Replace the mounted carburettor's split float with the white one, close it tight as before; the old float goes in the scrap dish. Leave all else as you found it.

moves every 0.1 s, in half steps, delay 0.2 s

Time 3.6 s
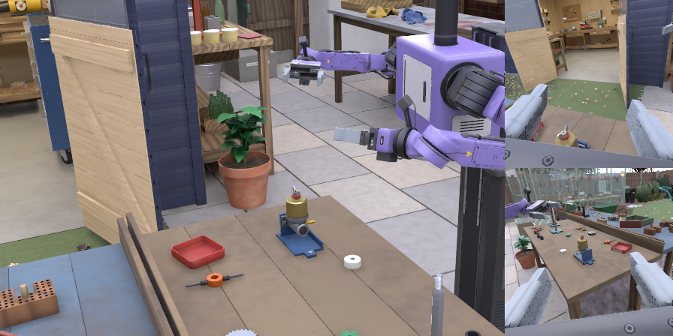C521 R527620742482507402402489517094e614629826 L544619607426504567565531570094e666630577

L435414495533482511500e459480468
L427408491539478509500e445476466
L420408489541474505500e444470464
L415416485543470498500e435468465
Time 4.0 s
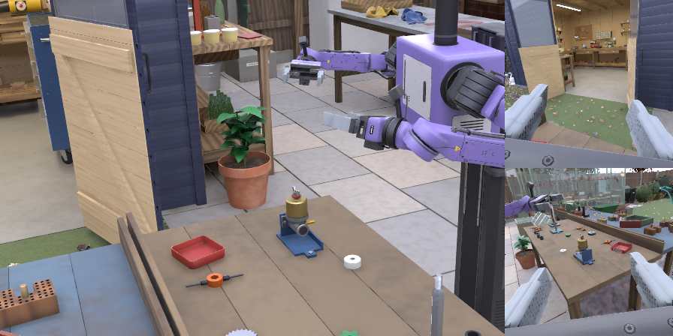C521 R527620742482507402402489517094e614629826 L535606606421489561558523578094e659626572

L409432484542466489500e431462466
L407452484540464481500
L407476488536462469500e421452473
L413502496531462458500
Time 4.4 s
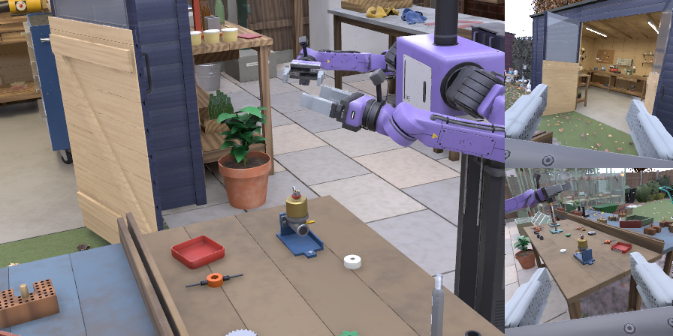C521 R527620742482507402402489517094e614629826 L520592604412478543544502590094e648620566

L423530507526464447500
L440554516519466437500
L459574525512470432500
L478592528501472427500
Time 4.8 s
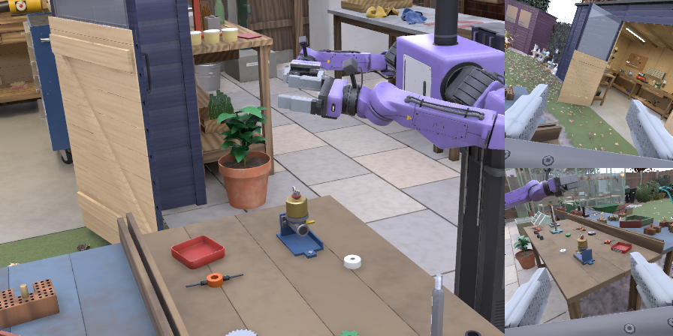C521 R527620742482507402402489517094e614629826 L506593603402494521521477595094e635610562

L499602523490476425500
L517604517481480427500e444438508
L532600514478484429500
L543588511479488434500
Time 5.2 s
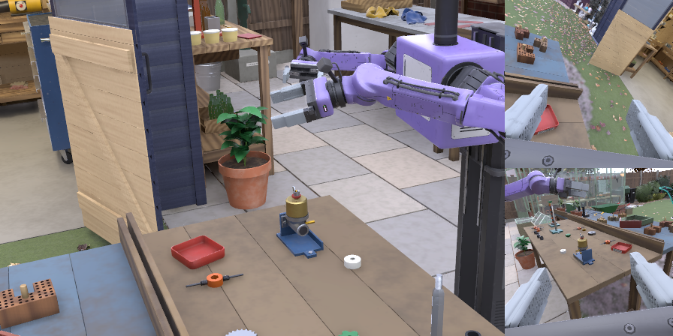C521 R527620742482507402402489517094e614629826 L502607607406534505496474596094e624600563

L550576511481490440500
L551560510484492447500
L546548509485496456500
L539534506490498465500
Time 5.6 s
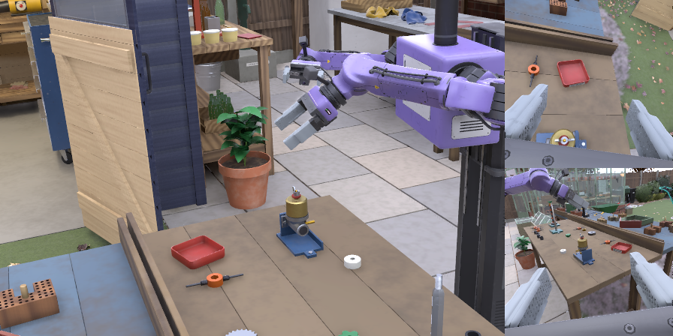C521 R527620742482507402402489517094e614629826 L509622609425565493482490598094e618592565

L528522504492498476500
L517512503
hold
hold
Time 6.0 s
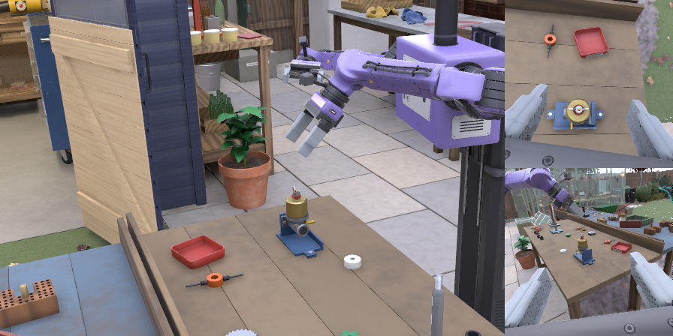C521 R527620742482507402402489517094e614629826 L515628610439578487479499598094e615588566

hold
L500506500501506494460
L498512501499514488460
L496520501497522482467e487502502
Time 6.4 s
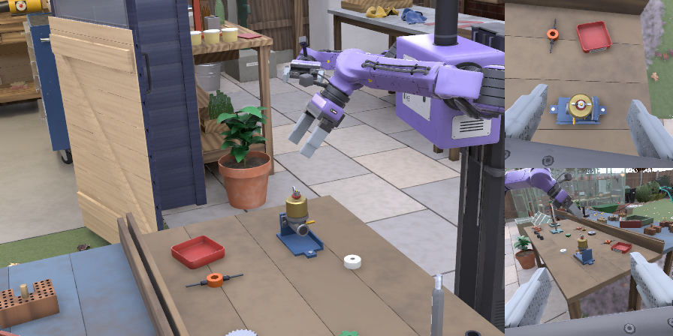C521 R527620742482507402402489517094e614629826 L516628611440579487479500598093e615588566

L494526499494528478500
L494530499493534473500
L496532498493536470500
L497534500493536470500
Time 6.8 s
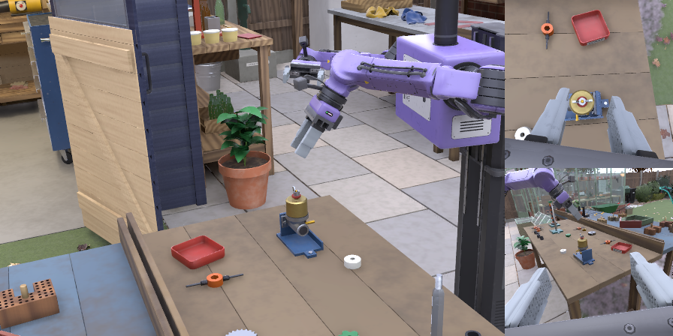C521 R527620742482507402402489517094e614629826 L515632611447584492492504600046e612587567

L497532500494536472500
L497532500494536472500
L498532497493536470500
L498532497493538470500
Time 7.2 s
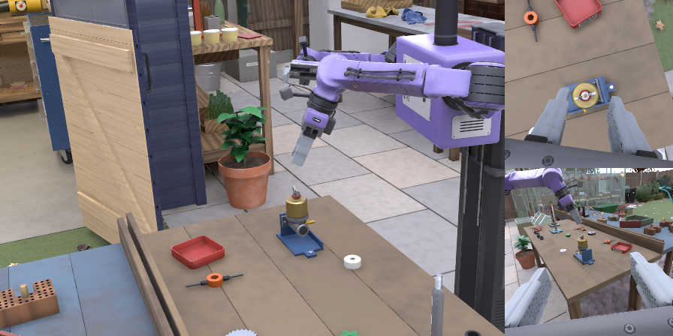C521 R527620742482507402402489517094e614629826 L515637611461592499514507599046e607585569

L498532497493538470500
L498532497495536469500
L498532497493536470500
L500530497494536472500
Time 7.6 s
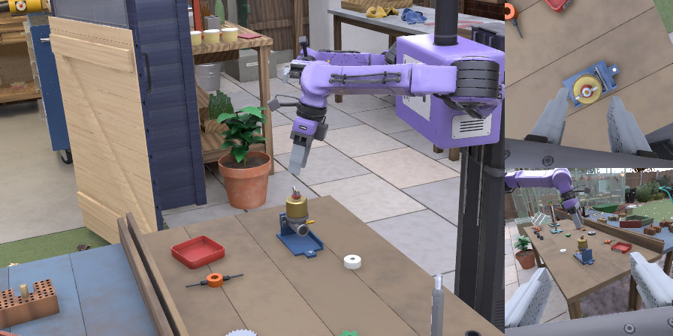C521 R527620742482507402402489517094e614629826 L514643610478597502536507593046e600583573

L500530497494534472500
L499532496495528476500
L498538497495520484500
L498544497499512491500
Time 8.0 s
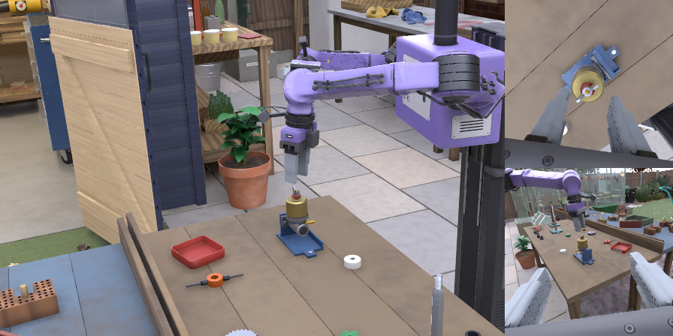C521 R527620742482507402402489517094e614629826 L514648609495600501555502584046e592581577

L499546498
L499534498
hold
L500506500
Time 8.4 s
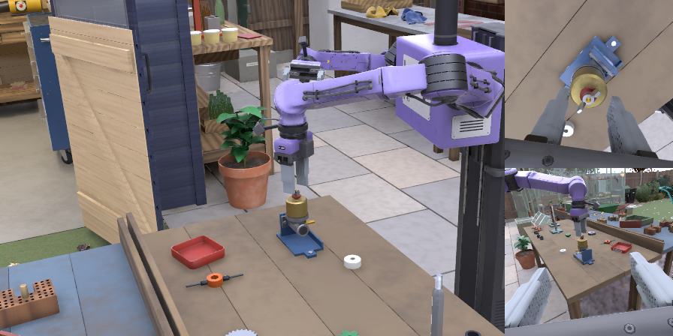C521 R527620742482507402402489517094e614629826 L514655609501600500561499579046e589583578

hold
hold
L502500499500516500500
L502500499500532500500
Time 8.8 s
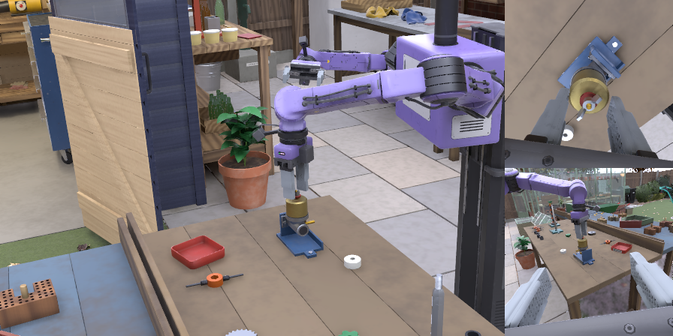C521 R527620742482507402402489517094e614629826 L514656609501600500561500580046e589584578

L500500500500544500500
L500500500500546500500
L500500500500534500500
hold
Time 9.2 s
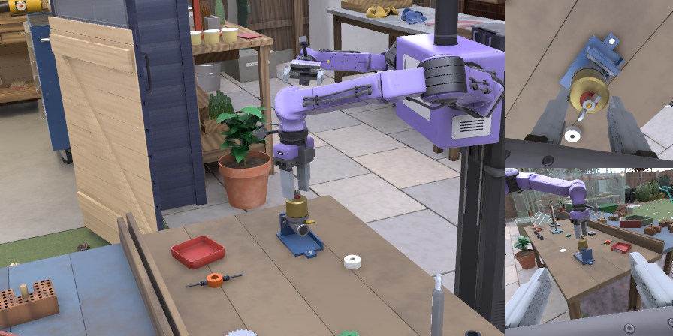C521 R527620742482507402402489517094e614629826 L514656609501600500574500568046e589583578

hold
L500498500500502500460
L500498500500500500460
L500500500500500500460
